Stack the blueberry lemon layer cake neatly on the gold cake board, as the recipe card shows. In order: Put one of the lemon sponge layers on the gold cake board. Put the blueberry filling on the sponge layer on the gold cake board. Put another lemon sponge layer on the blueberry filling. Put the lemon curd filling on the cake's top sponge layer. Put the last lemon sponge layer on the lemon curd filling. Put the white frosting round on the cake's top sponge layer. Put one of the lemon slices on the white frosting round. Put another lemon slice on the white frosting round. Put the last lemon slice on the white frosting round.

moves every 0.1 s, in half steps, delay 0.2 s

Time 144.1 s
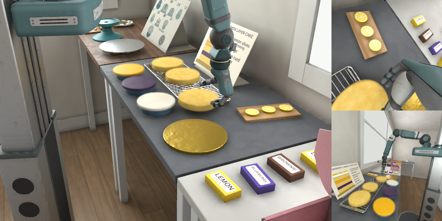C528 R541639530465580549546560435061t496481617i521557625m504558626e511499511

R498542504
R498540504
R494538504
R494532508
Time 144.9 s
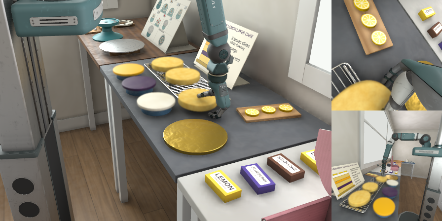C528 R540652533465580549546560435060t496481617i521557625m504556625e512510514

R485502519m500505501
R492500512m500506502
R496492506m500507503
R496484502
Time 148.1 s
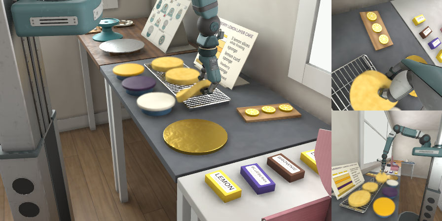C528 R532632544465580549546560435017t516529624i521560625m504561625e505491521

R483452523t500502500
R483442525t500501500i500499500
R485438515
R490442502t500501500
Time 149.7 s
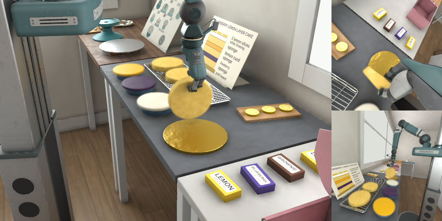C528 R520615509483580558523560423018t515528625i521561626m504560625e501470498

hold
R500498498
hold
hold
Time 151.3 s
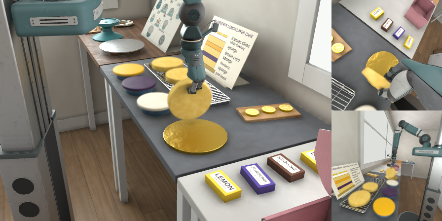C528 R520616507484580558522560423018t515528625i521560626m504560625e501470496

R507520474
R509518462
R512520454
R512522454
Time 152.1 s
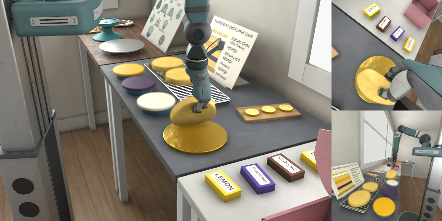C528 R524627494484580558521560423017t515528625i521560626m504560625e508479486

R509540466
R507542470
R507542476
R505534482
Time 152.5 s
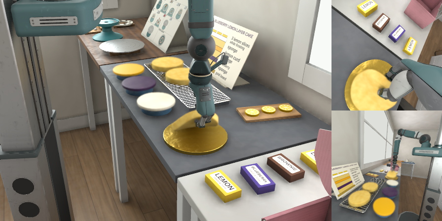C528 R526635486484580558521560423017t515528625i521560626m504560625e511487479

R502524488
hold
R500502500
hold
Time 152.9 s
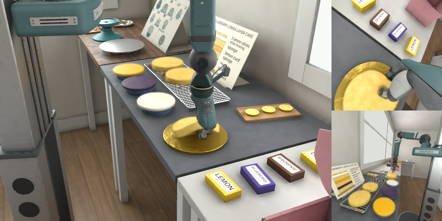C528 R527642483484580558521560423017t516528624i521560626m504560625e513495475

R500500500
hold
R498506506t500497500i500504500m500504500
R498510512t500490500i500513500m500513500
R498514508t500486500i500518500m500514500
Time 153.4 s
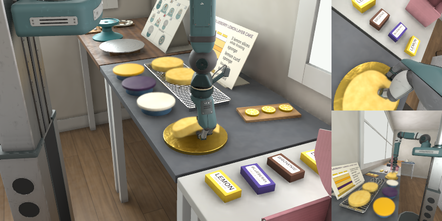C528 R527642482484580558522560423017t516528624i521560626m504560625e513495475

R500514498i500516500m500516500
R505510480i500511499m500512499
R509504466i500504499m501509499
R509494464i500499500
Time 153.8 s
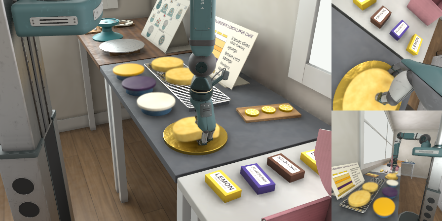C528 R526644484484580558522560423046t515516625i521578626m504576626e514498476

R509484470t500499500m500499500
R505468482m500496500
R498454496
R489458520500496500500
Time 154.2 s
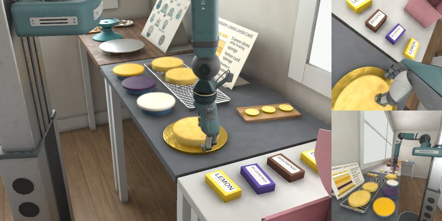C528 R528643476484580558521560423053t515514624i521580625m504583625e513497470

R478470547500492500500
R469480573500490500500
R463484589500486502500
R459490597500482502500
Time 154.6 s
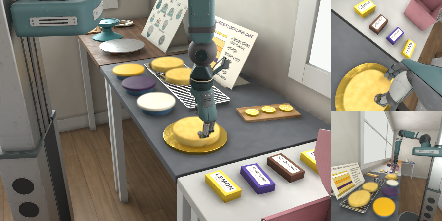C528 R526635481483580557524560424052t515513624i521580625m504581625e511489474

R458494599500482500500
R456498599500482500500
R456498599500480500500
R458498599500478500500
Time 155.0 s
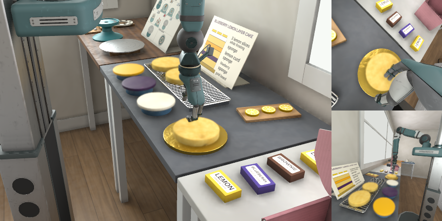C528 R516633504475580555534560428052t515513624i521580625m504581625e510486491

R458500599500476500500
R458500599500476500500
R459500597500476500500
R459500597500478500500
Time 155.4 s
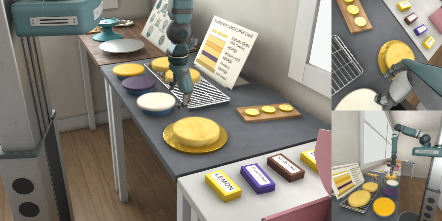C528 R506633525466580549546560434052t515513624i521580625m504581625e506485512

R458500599500478500500
R458500599500480500500
R458504599500480500500
R458508599500482500500
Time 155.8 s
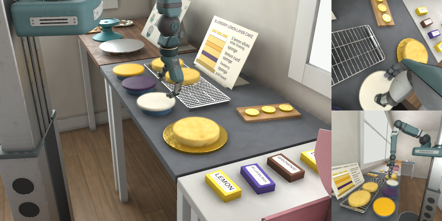C528 R497633546458580543556560443052t515513624i521580625m504581625e496485531

R459510595500484500500
R461512589500486500500
R467514579500488500500
R476512559502492500500
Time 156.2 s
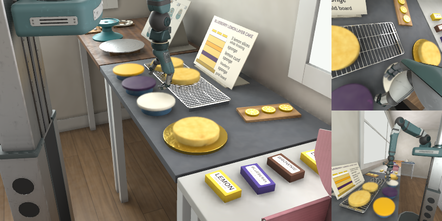C528 R488635567452580537563560451052t515513624i521580625m504581625e484488546

R485508537502496498500
R491504518
R498502508500498500500
hold
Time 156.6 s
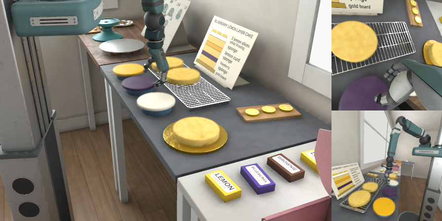C528 R483637579451580534566560454052t515513624i521580625m504581625e477492554

hold
hold
R502516496500502500500t500505500i500495500m500496500
R506534494
R504542498i500495500m500496501
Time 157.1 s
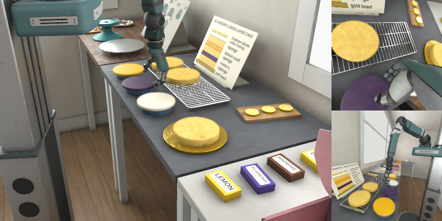C528 R483637579450580534566560455052t515513624i521580625m504581625e476492554

R498538504t500504500i500496500m500496501
R490526508t500502500i500498500m499500500
R484514507t500506499i500496499m500498499
R486506509t500501500i500498500
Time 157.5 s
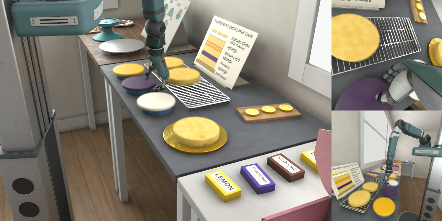C528 R483644579450580534565560454043t515518624i521575626m505576625e478500556

R488502510t500504499i500496499m500497499
R490500508t500499500i500502500m500499500
R492498504
R496488502500498500500m500500501
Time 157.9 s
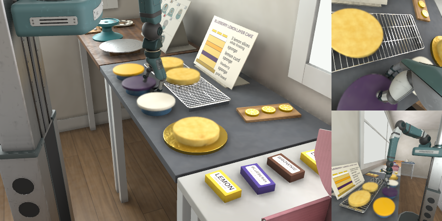C528 R480647581451580534565560454036t516522624i521571625m504574625e475502558

R498480500
R498484500
Ri500500501
hold
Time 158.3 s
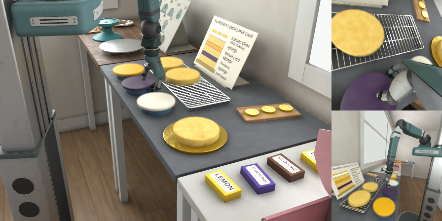C528 R479645582450580534566560455037t515521624i521573625m504573625e474499558

hold
Ri500498500
R502502498t500511500i500486499m500488499
R508504494500502500500i500485499
R510504492t500511500i500490499m500488500
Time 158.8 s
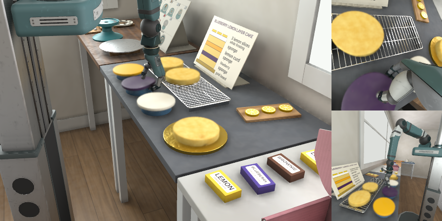C528 R479644582450580534566560455038t515521624i521574626m504573626e474499558

R510504492t500503500i500494500m500495500
R506500496t500502500m500496500
Rt500504500
R500496500t500502499m500499499
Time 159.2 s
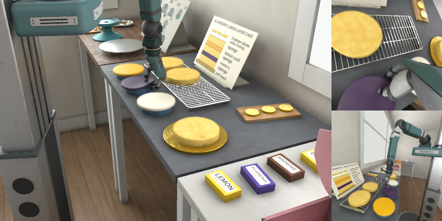C528 R480645581451580534565560454015t516531624i521561625m504561626e476500557

R500494500t500507498i499494498m500497499
R498492500t500509498i499493498m500496499
R498494500t500508498
R498494502500498500500
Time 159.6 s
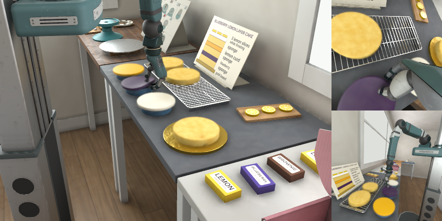C528 R481644580451580534565560454012t515531624i521558626m504559625e476499557

R498492502
R496484502
R494474504
R492464506
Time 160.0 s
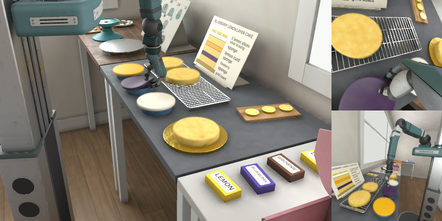C528 R480643581450580534566560455010t515532624i521557625m504558625e475498557

R488456506
R484444511i500496499
R475428517
R473416519
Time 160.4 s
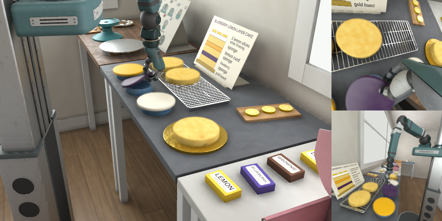C528 R479636582450580534566560455009t515533624i521556625m504558625e473491556

R477414515m500498499
R490428502500504500500t501507498
R505446482500508500500
R521466459500512500500
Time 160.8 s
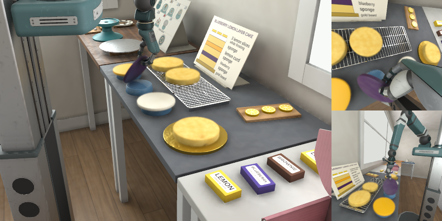C528 R473619585451580534566560455008t515533624i521556625m504557625e465476553

R538484435500518500500
R549496418500524500500i500496498
R553498410500528500500
R555498406498530500500
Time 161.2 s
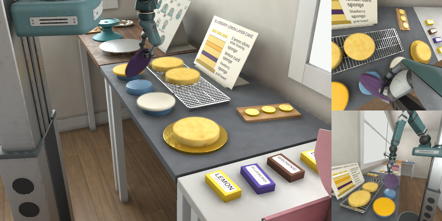C528 R478611578454580539561560449008t515533624i521556625m504557625e467468546

R555498406498532500500
R555498408500534500500
R553498408500534500500
R553498408500534500500
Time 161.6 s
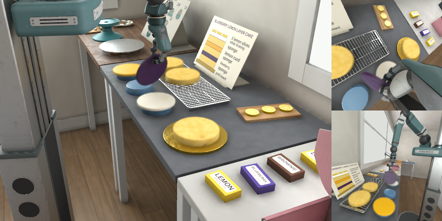C528 R490611558464580548548560436008t515533624i521556625m504557625e478465535

R553498408500536500500
R555498408500536500500
R555498408500536500500
R555498408500536500500
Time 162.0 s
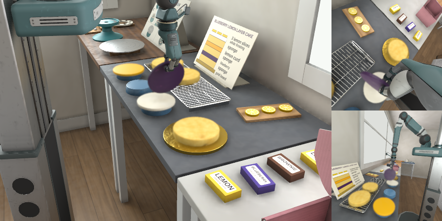C528 R502610538478580556530560426008t515533624i521556625m504557625e488464521

R555498410500534500500
R553498414500532500500
R547498420500530500500
R538498435500524500500
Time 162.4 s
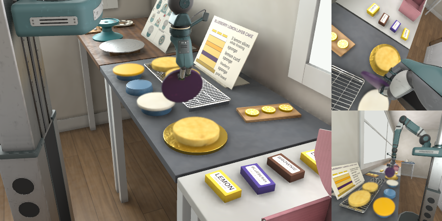C528 R515610518493580560509560421008t515533624i521556625m504557625e495464505

R528500455500516500500
R517500475500510500500
R506500490
R502498496
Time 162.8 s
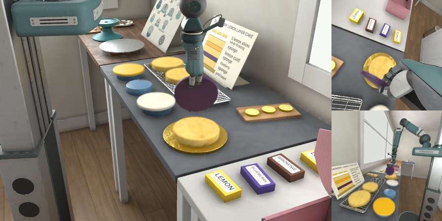C528 R523610505503580560496560420008t515533624i521556625m504557625e498465494

hold
hold
hold
hold
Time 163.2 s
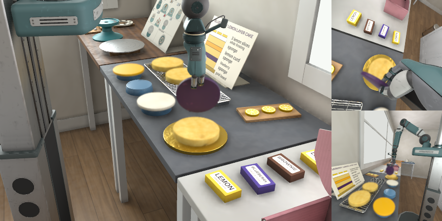C528 R525610503505580560493560420008t515533624i521556625m504557625e498465492

hold
hold
hold
hold
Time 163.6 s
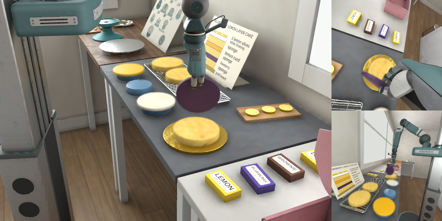C528 R525610503505580560493560420008t515533624i521556625m504557625e498465492

hold
R500514500
R500526496
R500528486
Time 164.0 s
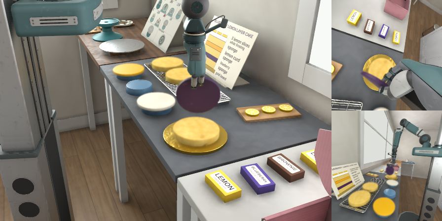C528 R525610503505580560493560420008t515533624i521556625m504557625e498465492

R499524474
R495522462
R496524456
R496528456
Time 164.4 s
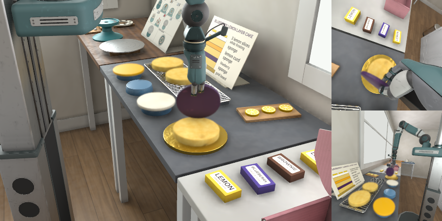C528 R525615501504580560493560420008t515533624i521556625m504557625e502470490

R496532458
R497536460
R497540462
R497542466
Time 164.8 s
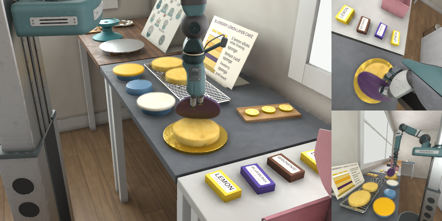C528 R524621490505580560493560420008t515534624i521556625m504557625e505475483

R497542470
R497544476
R499546480
R499538484
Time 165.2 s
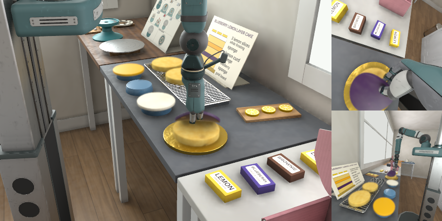C528 R523630483504580560493560420008t516534624i521556625m504557625e509484476

R498526490
R500512494
hold
hold
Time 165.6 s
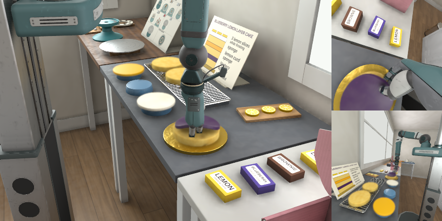C528 R523639479504580560493560420007t516535623i521557625m504558625e511491472

hold
R500502506t500503499i499496499m500498499
R502504510t500498501i500502500m500504500
R500504498t499491501i500509500m500509500
R499504482t500489501i500511500m500510500
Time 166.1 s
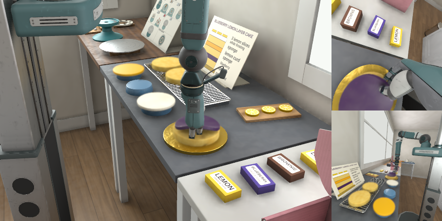C528 R523639479505580560493560420007t516535623i521557625m504558625e511492472

R497498472i500510500
R497490472t500496500i500507499
R499476478i500502500
R499466484i500499500
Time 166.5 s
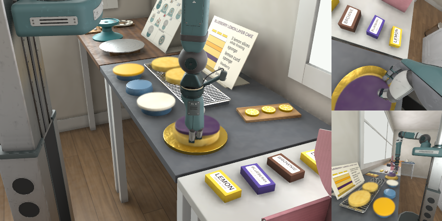C528 R522640476505580560493560420028t515526624i521569626m504568626e511493470

R498464488
R500470492
R500484496
hold
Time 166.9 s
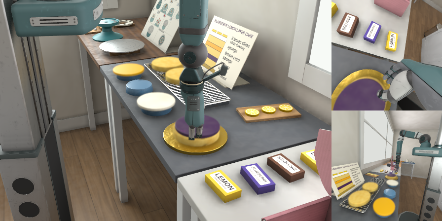C528 R522633473505580560494560420030t515524624i521570625m504569626e508487467

hold
R499498522500488498500t500494500i500506500m500506500
R498496548498472496500t500482500i500518500m500516500
R497494576498456492500t500473500i500528500m500525500
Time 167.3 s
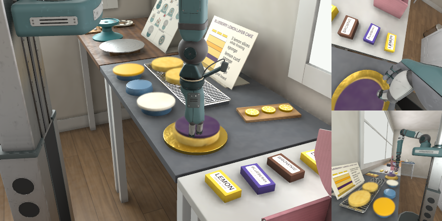C528 R522631472505580560493560420030t515524624i521569625m504569626e507485466

R497492596498444492500t500469498i500527498m500535497
R496490606498436492500t500468493i500533489m500535491
R496490610498434490500t501470487i500532482m500533483
R496492614498434488500t502476484
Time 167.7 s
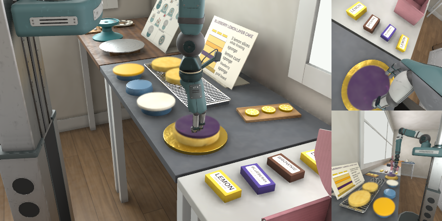C528 R521630487490581558521559422084t515498625i521597625m504597626e509483479

R496492616498434490500t499486488i500512491
R496492616498434490500t499495494m500504496
R496494618498434490500t499498498
R494496620498434488500m500501499
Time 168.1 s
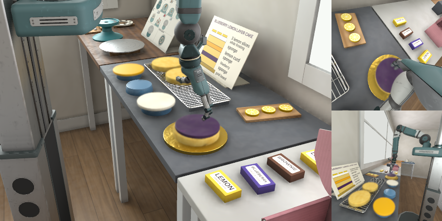C528 R520628510470583547560555441096t516465609i521628608m504629610e508482499

R492496620498436488500t500499499
R492498620498438488500
R490500620498440488500t500500499
R490504620500442488500
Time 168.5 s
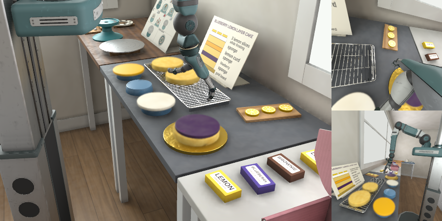C528 R518628534458587527585548477096t515464607i521630607m504630608e502482518

R490506618500442486500
R488510618500444486500
R488512618500446486500
R490516616500448486500
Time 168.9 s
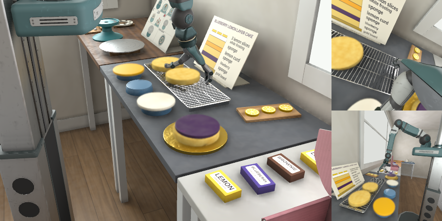C528 R516628558459591507590540517096t515464606i521630607m504630608e495484533

R488520614500450486500
R488522614501450484500
R488522612501452484500
R488522604502456486500
